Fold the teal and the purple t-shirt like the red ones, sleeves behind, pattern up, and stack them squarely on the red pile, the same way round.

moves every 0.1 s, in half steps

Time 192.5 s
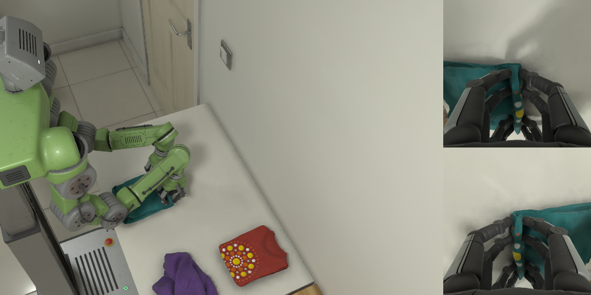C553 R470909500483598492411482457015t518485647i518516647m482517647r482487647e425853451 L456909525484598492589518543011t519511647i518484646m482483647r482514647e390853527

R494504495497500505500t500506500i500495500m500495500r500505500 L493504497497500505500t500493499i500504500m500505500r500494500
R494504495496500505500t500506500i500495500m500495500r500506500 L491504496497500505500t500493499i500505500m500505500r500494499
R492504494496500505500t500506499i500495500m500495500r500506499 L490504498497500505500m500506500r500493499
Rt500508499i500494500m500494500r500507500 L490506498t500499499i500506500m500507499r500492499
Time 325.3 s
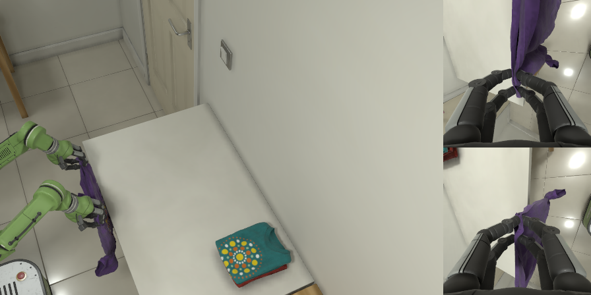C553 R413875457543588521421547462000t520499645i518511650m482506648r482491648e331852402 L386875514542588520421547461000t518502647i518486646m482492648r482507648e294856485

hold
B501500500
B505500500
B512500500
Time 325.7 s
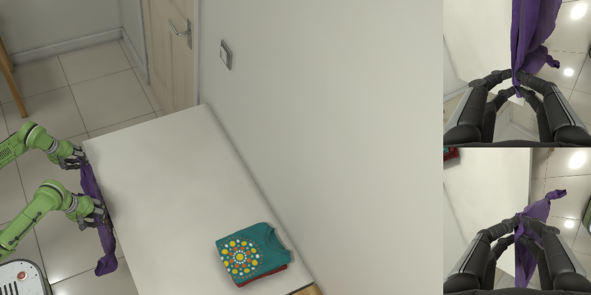C553 R414875457543588521421547462000t520499645i518511650m482506648r482491648e331852402 L387875515543588520421547462000t518502647i518486646m482492648r482507648e294856485

B519500500
B527500501
B533500501
B539500501
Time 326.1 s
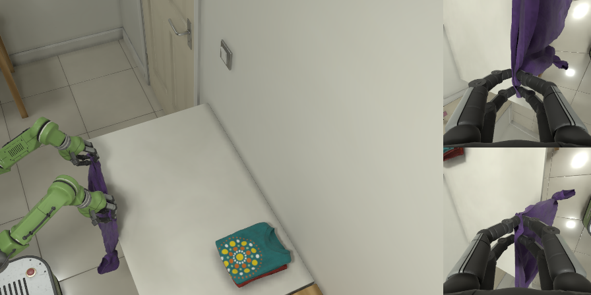C553 R425875463543588521421547462000t520499645i518511650m482506648r482491648e341852407 L397875520542588520421547461000t518502647i518486646m482492648r482507648e304856490

B544500500
B549500500
L498500499 B553501501
B556501501
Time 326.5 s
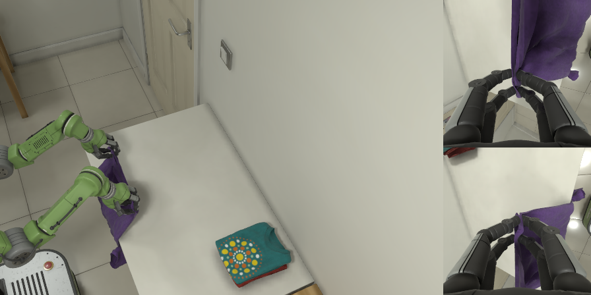C553 R444875472542588521421547462000t520499645i518511650m482506648r482491648e359852416 L416875529542588521421547461000t518502647i518486646m482492648r482507648e322856499

B558500501
B559500501
B560500501
B560500501
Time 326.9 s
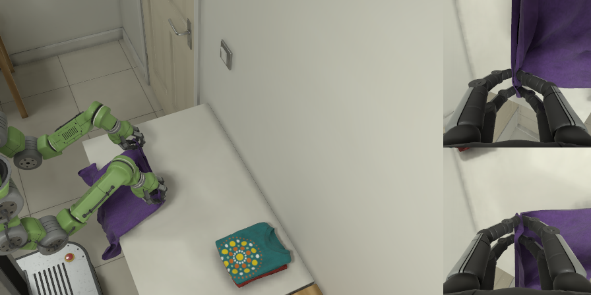C553 R467875484542588521421547461000t520499645i518511650m482506648r482491648e382852427 L439875541542588520421547461000t518502647i518486646m482492648r482507648e344856510

B558500501
L497500501 B556501501
B553501501
B549500501
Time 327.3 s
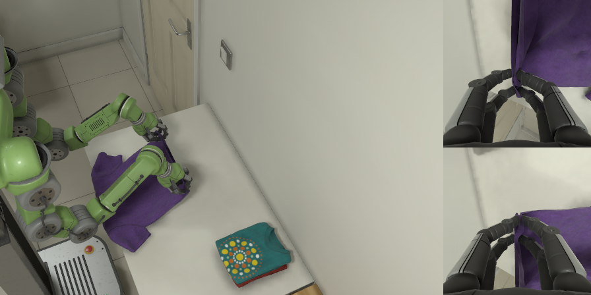C553 R488875495542588521421547461000t520499645i518511650m482506648r482491648e403852437 L460875552542588521421547461000t518502647i518486646m482492648r482507648e365857520

B544500500
B539500500
B533500500
B526500501
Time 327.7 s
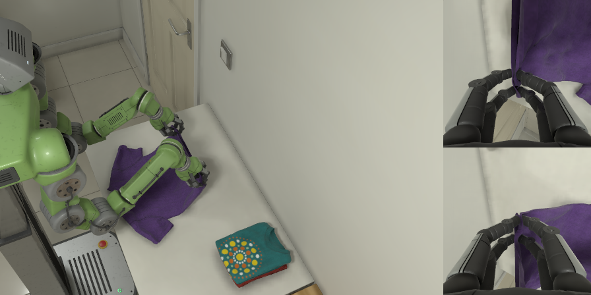C553 R502875502542588521421547461000t520499645i518511650m482506648r482491648e418852445 L474875559542588521421547461000t518502647i518486646m482492648r482507648e380857528

B520500501
B513500500
hold
hold
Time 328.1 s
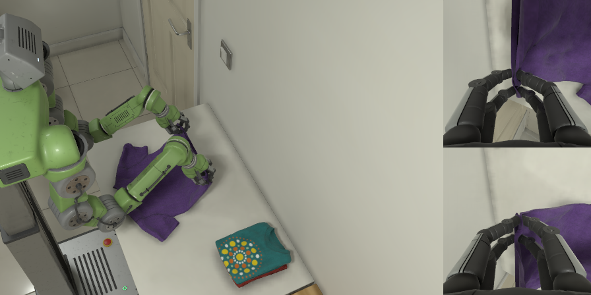C553 R506875504542588521421547461000t520499645i518511650m482506648r482491648e424852447 L478875561542588521421547461000t518502647i518486646m482492648r482507648e385857530

hold
hold
hold
hold
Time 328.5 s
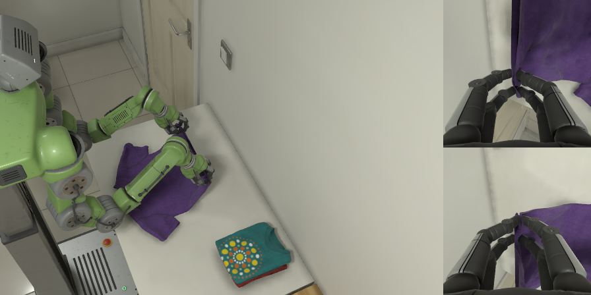C553 R505875503542588521421547461000t520499645i518511650m482506648r482491648e423852448 L477875560542588521421547461000t518502647i518486646m482492648r482507648e385857530

hold
hold
hold
R500500500 L500500500
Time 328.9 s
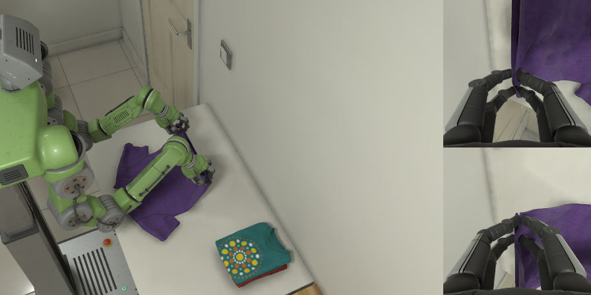C553 R506875504542588521421547461000t520499645i518511650m482506648r482491648e424852448 L477875561542588521421547461000t518502647i518486646m482492648r482507648e385857530

R504504502499500502500 L504504502
R510510502498500504500 L511510505498500504500
R515516505497500505500 L516516509497500505500
R521522507497502507500 L521522512497502507500
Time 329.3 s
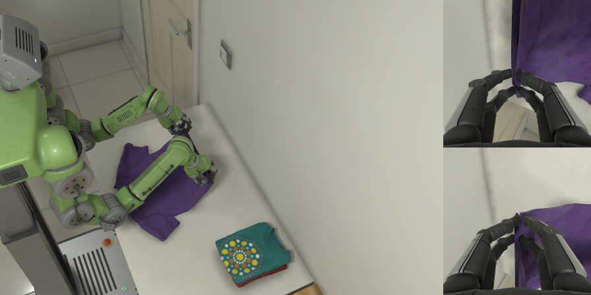C553 R508878505540589520420545461000t520499645i518511650m482506648r482491648e426852449 L480877562540589520420545460000t518502647i518486646m482492648r482507648e388856531

R524526509495502506500 L525528514497502507500
R526532510494500508500 L526532514496502509500
R526534510495500511500 L526534514495502511500
R527534508495500511500 L525534514495500511500
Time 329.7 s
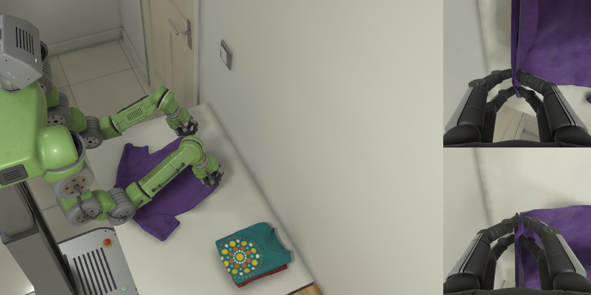C553 R514884507534593517417538460000t520499645i518511650m482506648r482491648e432850453 L486884564534593516417538460000t518502647i518486646m482492648r482507648e394854533

R525536507495500511500 L525534514495500511500
R524536509492500512500 L525536514494500513500
R524538509492500512500 L523538513494500513500
R524538509494500513500 L521540512494500513500
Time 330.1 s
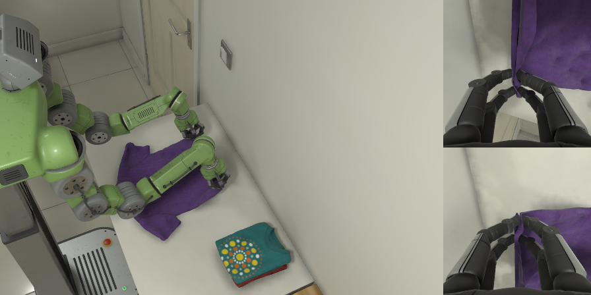C553 R519892510526596512414528458000t521499645i518511650m482506648r482491648e440847458 L491892567526596513414529458000t518502647i518486646m482492648r482507648e402851536

R523540508494500513500 L521540512494502513500
R519540507493500515500 L519540511493502515500
R516540508493500515500 L516542512491500514500
R517540506492500512500 L514540509492500512500
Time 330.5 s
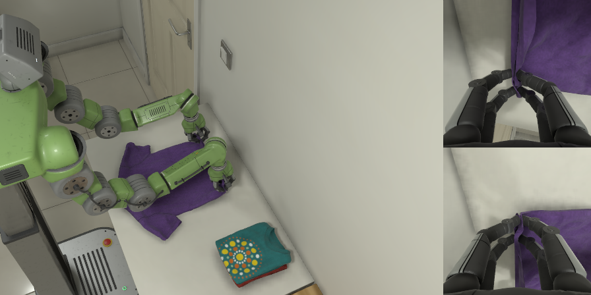C553 R523901512516598508411518457000t521499645i518511650m482506648r482491647e448843463 L496901569516598507411518457000t518502647i518486646m482492648r482507648e411846540

R514538504493500510500 L512538508495500511500
R510532502495500511500r500542469 L508532506495500511500
R506526501496500509500 L505526504496500509500
R503516499497500505500 L503516503497500505500
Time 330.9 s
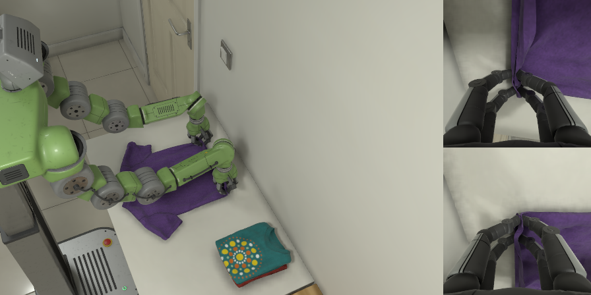C553 R525908513509600505410510457000t521499645i518511650m482506648r482491647e455838467 L498908570509600504410510457000t518502647i518486646m482492648r482507648e418840542

R500510496 L499510502
R500504496499500502500 L497504501499500502500
hold
hold
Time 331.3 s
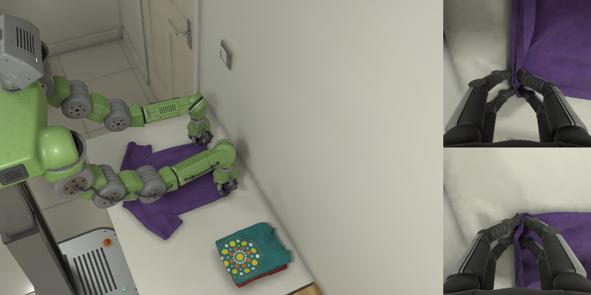C553 R525908513508600504410509457000t521499645i518511650m482506648r482491647e456837468 L498908570508600504410509456000t518502647i518486646m482492648r482507648e420839543

R497502497
L496500500
hold
Rt497525483i500453465m500457467r500541470 Lt501472480i500541474m500544467r500456466
Rt498513490i500466477m500470479r500529481 Lt501483488i500529484m500531479r500469479
Rt498493499i500492492m500497494r500504495 Lt501505497i500507496m500504494r500496494
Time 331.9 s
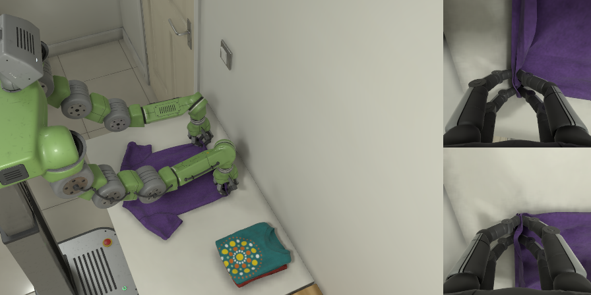C553 R525909513508600504410509457000t520498644i518510649m482506648r482491647e456837468 L498908570508600504410509456000t518504646i518487646m482492648r482508648e420839543

Rt498479502i500510497m500515498r500487499 Lt501519500i500492500m500486498r500514498
Rt498478503i500514498m500518499r500485500 Lt500520501i500488502m500483499r500517499
Rt499482502i500516500m500518501r500484501 Lt500517501i500486503m500483501r500518501
Rt500494501i500508501m500508501r500493501 Lt500505500i500494501m500493501r500508501
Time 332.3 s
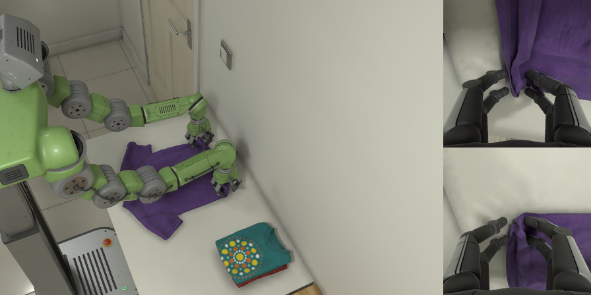C553 R526909513508600504410509457032t518475647i518523646m482523646r482477646e456837467 L498909570508600504410509456032t518525646i518477647m482476646r482524646e420839543

Rt500501500i500502500m500502500r500499500 Lr500501500
Rm500499500 Li500503499m500502500r500498500
Ri500499500r500501500 Lt500494498i500511497m500510497r500490497
Lt500489497i500517495m500516495r500484495
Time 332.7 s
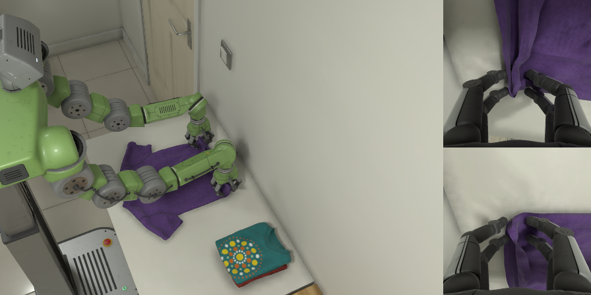C553 R525909513508600504410509457031t518477647i518524646m482524646r482477646e456837467 L498909570508600504410509456022t519521645i518483645m482481645r482519645e420839543

R500498500 L500498500i500515495m500514495r500485495
R502496501501500498500 L502498501501500498500t500504502i500491503m500493503r500507503
R505496503502500496500 L505498503502500496500t500508503m500488504r500512504
R509496504503500495500 L509496504503500495500i500487504m500488504r500512504
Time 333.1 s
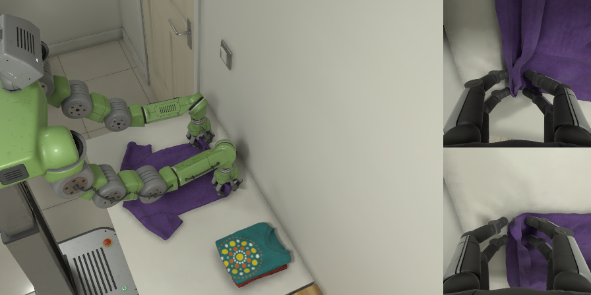C553 R527909513509599505410510457030t518477647i518523646m482523646r482477646e456837468 L499909571509599505411510456025t519522646i518480646m482480646r482520646e420839543

R513496506503500493500 L512494508503502493500m500495501r500505501
R515496507503500493500 L512496508503500493500
R513496506503500493500 L513496506503500493500
R511496505503500493500 L513496506503500493500
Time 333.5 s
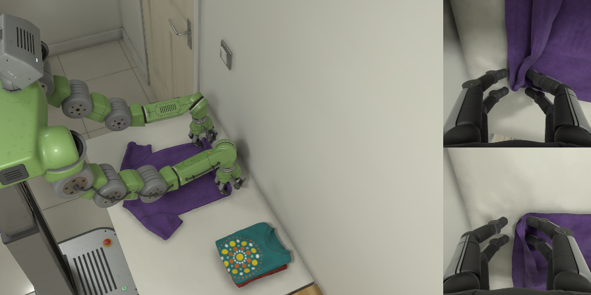C553 R530908515514599507411516457030t518477647i518523646m482523646r482477646e457837468 L502908572514599507411516457029t519523647i518478647m482477647r482523647e420838543

R511496505503500493500 L511496505504500491500
R511494505504500491500 L511496505504500491500
R511494505504500491500 L511494505503500493500
R511496505503500493500 L511494505503500493500
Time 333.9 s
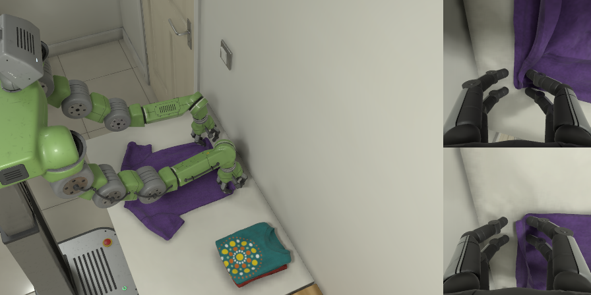C553 R533907516520598510412522457030t518477647i518523646m482523646r482477646e456838467 L505907574520598509412522457029t519523647i518478647m482477647r482523647e420839543

R513496506503500493500 L511496505503500493500
R513494506503500493500 L511496505503500493500
R512494508504500491500 L512494508504500491500
R510492507504500491500 L510494507504500491500
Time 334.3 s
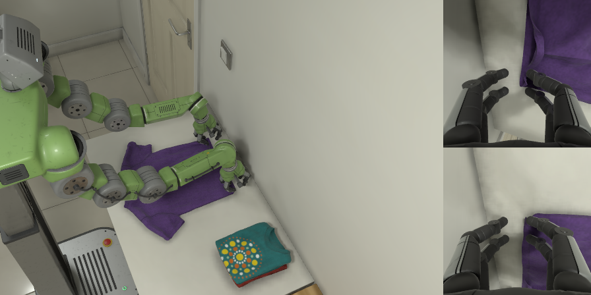C553 R536907518525596512414528458030t518477647i518523646m482523646r482477646e456838468 L508907575525596512414528458029t519523647i518478647m482477647r482523647e419839543

R505494503503500493500 L507492503503500493500
R504490500503500493500 L504490502503500493500
R503488499503500495500 L502488501
R500486500503500495500 L500486500503500495500
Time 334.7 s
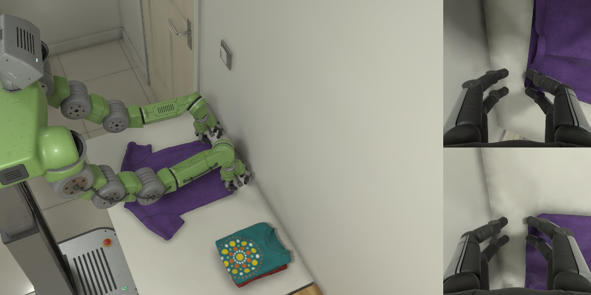C553 R538905518529595514415532459030t518477647i518523646m482523646r482477646e455839467 L510905576529595514415532459029t519523647i518478647m482477647r482523647e418840543

R500482500503500495500 L500480500503500495500
R500478500503500495500 L498480499503500495500
R498474499 L500472500503500495500
R498474499503500497500 L498474499
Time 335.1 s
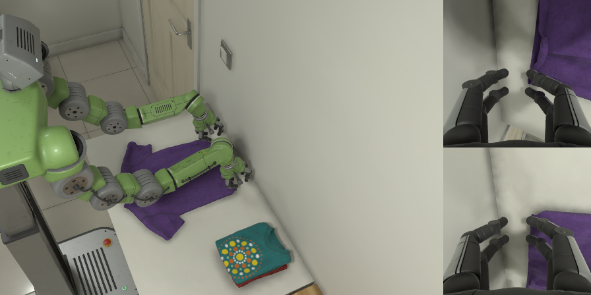C553 R538900519532593516416536459030t518477647i518523646m482523646r482477646e453840466 L510900576533593515416536459029t519523647i518478647m482477647r482523647e416842542

R498476499 L498474499503500499500
R498478499501500498500 L500476500503500497500
R500480500 L498484499501500498500
R498490499 L498490499
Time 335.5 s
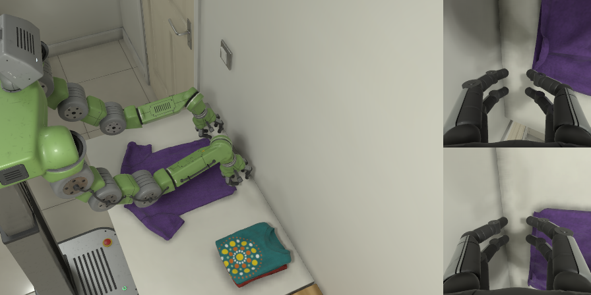C553 R538896519533593516416537460030t518477647i518523646m482523646r482477646e452840465 L510897576534593516416538460029t519523647i518478647m482477647r482523647e415842542

hold
hold
hold
R497496497t500496500i500503500m500503500r500496500 L496496500500502500500t500503500i500497500m500497500r500503500
R499492493498498499500t500495500i500505500m500505500r500495500 L493494501502504501500t500505500i500494500m500495500r500505500
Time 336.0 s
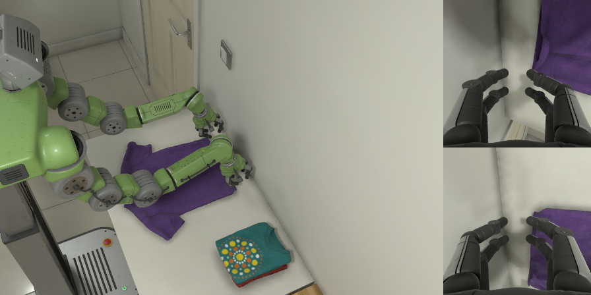C553 R538896519533593516416537460032t518476647i518524646m482524646r482476647e452840465 L510896576534593516416537460031t519524647i518477647m482476647r482523647e415842542

R499490488498494499500i500504500 L490490507502506501500i500495500
R498486486496490500500 L487486509503508503500
R498482479494488499500 L483480512502512505500
R501476474493484501500 L480476515504516506500
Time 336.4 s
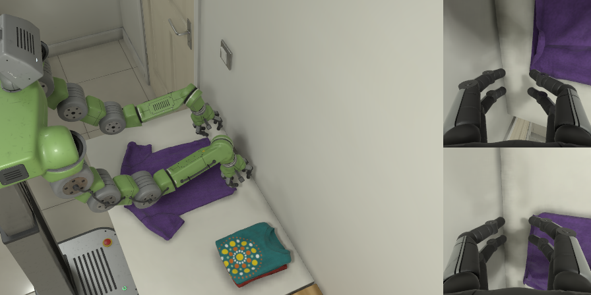C553 R538894516533593516419536453040t518472647i518528646m482528646r482472647e452841464 L508894578533593516413536466040t519528647i518472647m482472647r482528647e415843543

R499474469492482503500 L476472520506520507500
R499470464490478502500 L472468522505522509500
R496468461488474501500 L468466522504524511500
R498468457488472501500 L465468523506528511500
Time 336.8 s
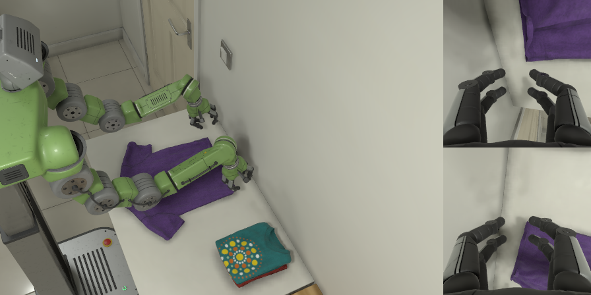C553 R538888508529595514428532439040t518472647i518528646m482528646r482472647e453840461 L502888583529595514407532481040t519528647i518472647m482472647r482528647e413842545

R496474456488470503500 L461476526506530511500
R496478456488470503500 L462482524506530511500
R493484457488470503500 L463486523504530511500
R492488459489470504500 L462490520504530511500
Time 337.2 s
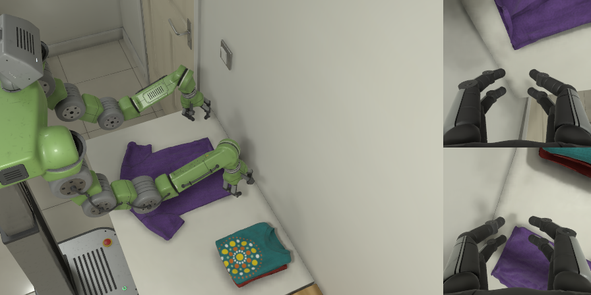C553 R537884499525596512443524422040t518472647i518528646m482528646r482472647e454839458 L495883588525596511403525504040t519528647i518472647m482472647r482528647e412842548

R492490459489470504500 L459494521504530511500
R491490458489470504500 L461494522504530511500
R490490460489470504500 L461496522504530511500
R490490460489468504500 L461496517503532512500
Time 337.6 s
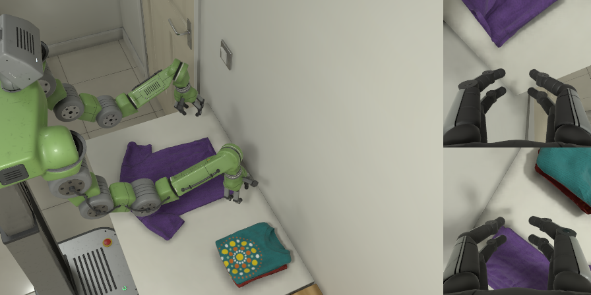C553 R535882491519598510461517410040t518472647i518528646m482528646r482472647e454838455 L487883593520598509405517526040t519528647i518472647m482472647r482528647e409842550

R488492459491468505500 L461494517501532512500
R487492461491470505500 L461494517502530510500
R487494461491470505500 L459496518502530510500
R487494461491468505500 L458496516502532510500
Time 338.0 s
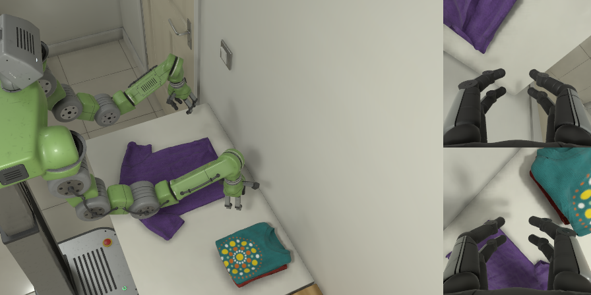C553 R533880483514599507482510402040t518472647i518528646m482528646r482472647e453837452 L478882596514599507412510547040t519528647i518472647m482472647r482528647e407842552

R485494460491468505500 L459496516500532509500
R485494462493470506500 L458498514500530509500
R483496461493470506500 L458498514500530509500
R483496461493468506500 L459498512500532509500
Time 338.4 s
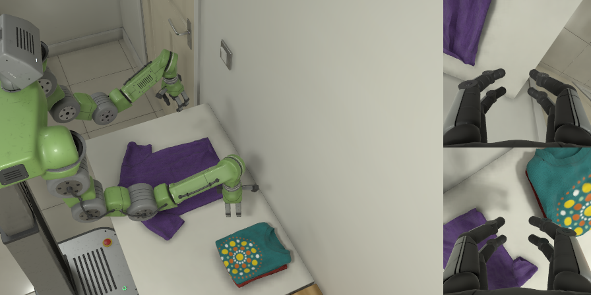C553 R530879474510599505505504400040t518472647i518528646m482528646r482472647e452836449 L470882600510599504425504566040t519528647i518472647m482472647r482528647e404842553

R481496465495468506500 L459496512498532508500
R483496466495470506500 L460498510498530508500
R482498467495472506500 L463498509498528508500
R484496473495474506500 L465498508498526508500
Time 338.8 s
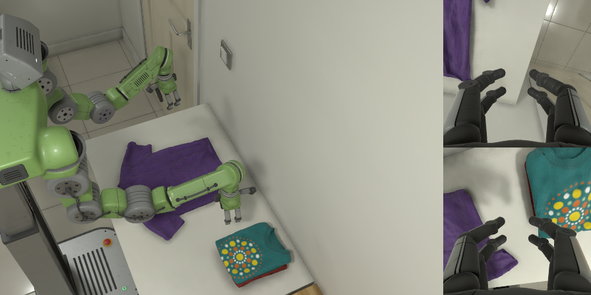C553 R526879467505600503527501404040t518472647i518528646m482528646r482472647e451835447 L462881602505600502441501581040t519528647i518472647m482472647r482528647e401842554

R484498477496478505500 L471498506499522506500
R487498481497482503500 L474498503498518504500
R488500483498486504500 L479498503498514504500
R491498487498490504500 L483498503498512504500
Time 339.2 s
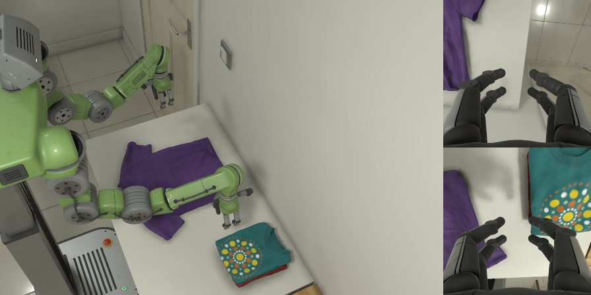C553 R524879463501600501540500408040t518472647i518528646m482528646r482472647e450834446 L456881603502600500453500588040t519528647i518472647m482472647r482528647e399841555

R493498490499492502500 L489500499
L492500498499504502500
R497500497e502492501 L496498500
Le504504502
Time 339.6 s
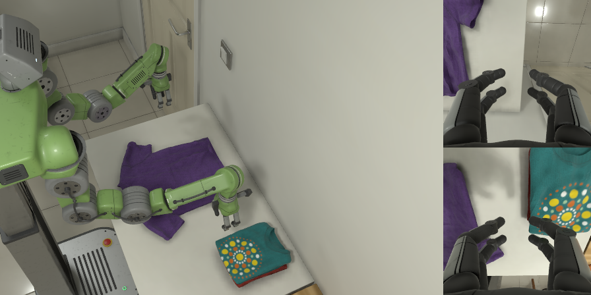C553 R523879462500600500543500410040t518472647i518528646m482528646r482472647e449833445 L455882604500600499457500590040t519528647i518472647m482472647r482528647e399840555

hold
hold
R498496499
hold
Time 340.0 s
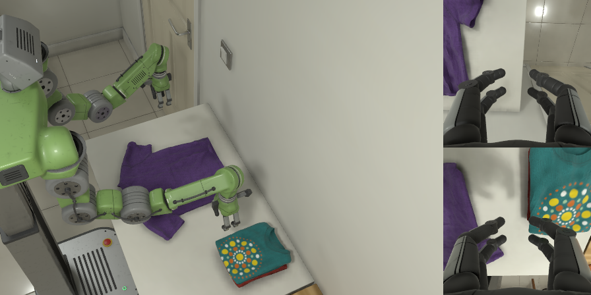C553 R523879462500600500543500410040t518472647i518528646m482528646r482472647e449833445 L455881604500600500457500590040t519528647i518472647m482472647r482528647e399841555

B503501499
B512503498
B523505497
L503502503500500500500 B527506496
